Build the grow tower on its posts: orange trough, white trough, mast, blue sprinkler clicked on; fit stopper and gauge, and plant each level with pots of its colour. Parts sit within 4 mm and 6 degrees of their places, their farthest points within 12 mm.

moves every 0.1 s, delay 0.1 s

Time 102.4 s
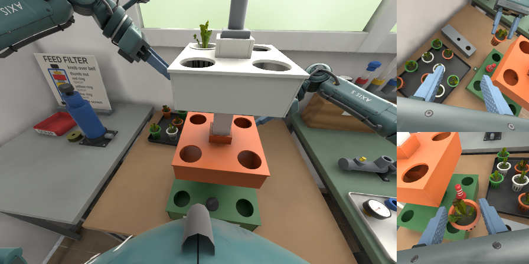C541 R537564339417553480477501597053e614549286 L477536357562575521532499405061e392515293 E500542

R518463470 L485536536501481497500
R513462468500501500500 L485535535502482498500
R508463466499502500500 L486534534502482498500
R501466463 L486533534502481498500
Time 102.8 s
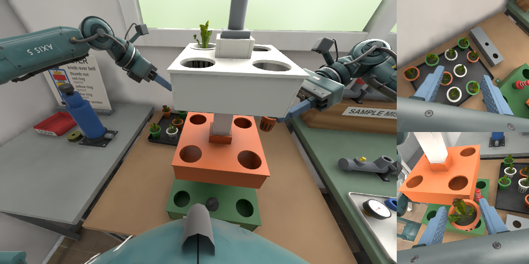C541 R544547326417553483480500598053e622543274 L470552373557573539557500418061e390521294 E500542

R491473461500501500500 L487532534502481498500
R481480460 L487533533502482499500
R472488461500501501500 L487532533502482499500
R467495463e503493493 L488531533502482499500
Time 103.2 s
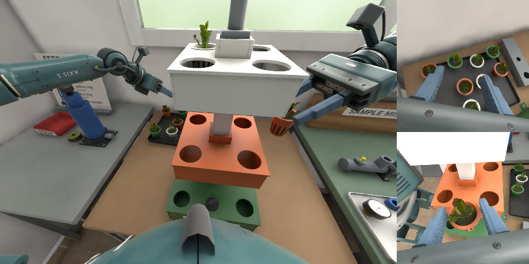C541 R539536308417553484482500598053e627539265 L464567388545570555577500437061e392525297 E500542

R467499467 L488531533502482499500
R469502472 L488531532502482499500
R475503480499500500500 L489528530503483499500
R483502487 L490525526503484499500e521508513
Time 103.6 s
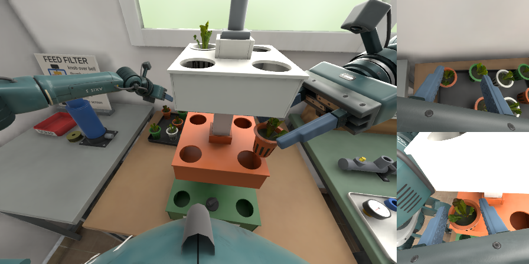C541 R525536294417553485482501598053e627537264 L459581402530568568592500460061e400529303 E500542

R492501493 L492519520502488500500
R498500498 L495512514501492500500
L497506507
L499502502500498500500
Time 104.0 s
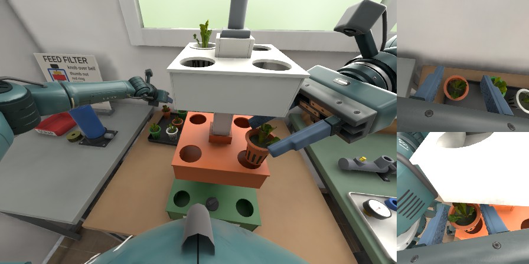C541 R521536292417553484482501598053e627537266 L456588409519565573597501475061e407532307 E500542

R500500500
hold
L500500500
hold
R499505501 L500503500500499500500
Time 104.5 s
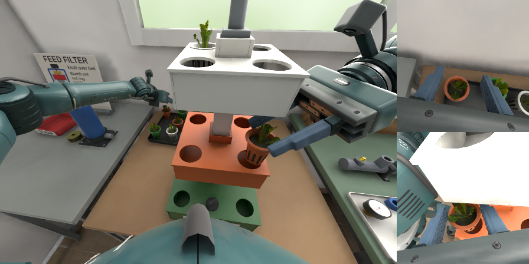C541 R521536292417553484482501598053e627537266 L456588410518565574597501476061e408532307 E500542

R497515504500500501500 L499508500500495500500
R497523505 L498515500500493500500
R498527503 L499523500500494500500
R500525500 L499525500500495500500
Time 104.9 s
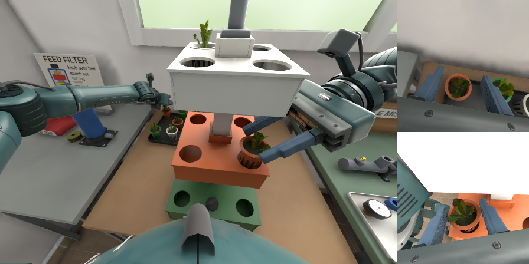C541 R520544293416552484482501598053e627539265 L456593410513565575598501483061e409534308 E500542

R500518500 L500520500500498500500
R500510500 L500512500
hold
L501501500500500500490
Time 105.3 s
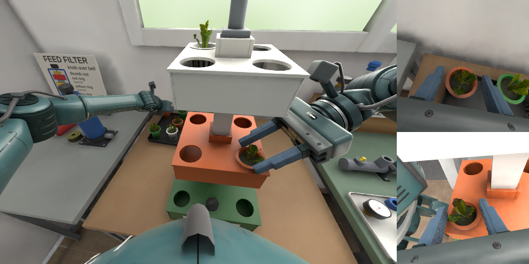C541 R520550293416552484482501598053e628541263 L455600410510565575599501486061e411539309 E500542

hold
R500500500501500500508 L500500500
R500499500
R500499500500500500500
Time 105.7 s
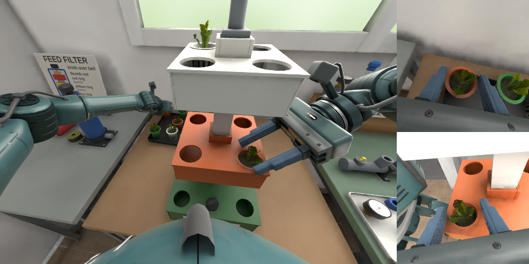C541 R520550293416552485482500598060e628541263 L456600410510565575599501486052e411539309 E500542

hold
R503498501 L500497500
R508495502 L501492499500501500500
R515491506500501500500 L503485495500503500500e494488498
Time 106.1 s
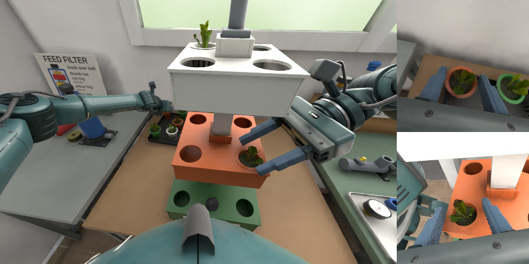C541 R521550293416552485482500598061e628541262 L456599410511565575599501485052e411539309 E500542

R522487512500503501500 L505480489500506500500e488484494
R521488520500506502500 L509474481500508500500e483482492
R513492529499508502500 L514470473500509500500e479480488
R501494539499509503500 L517465468500510500500e479477486
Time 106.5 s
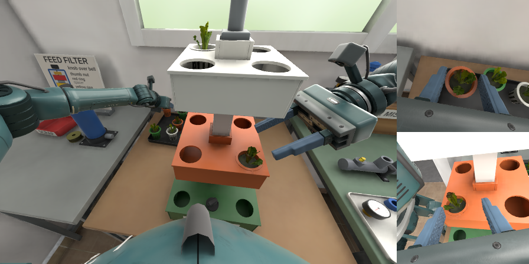C541 R529545300414551490489500599061e629539257 L459590403518565574597501476052e406533306 E500542

R490496546500510503500 L518466464500511500500e480478485
R483497551500510503500 L519466463500511500500e482480485
R481499551501508503500 L519466463500511500500e485479485
R480503551501507502500e482502535 L519467463499511500500
